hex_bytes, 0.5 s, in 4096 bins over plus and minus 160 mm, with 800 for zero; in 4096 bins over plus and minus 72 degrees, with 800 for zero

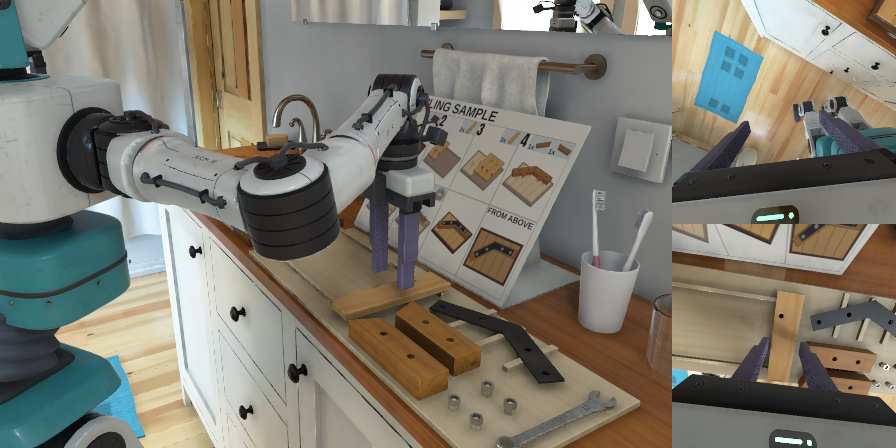R 80 376 777, 0 100 0, 49 -1 -87, 57. L -649 216 1182, 1 100 0, 90 0 -43, 128. Base. Camera 439, 0 36 93, 100 1 0

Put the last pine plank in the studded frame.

7FE7FF9288008008008E5800800800800800800000800800800
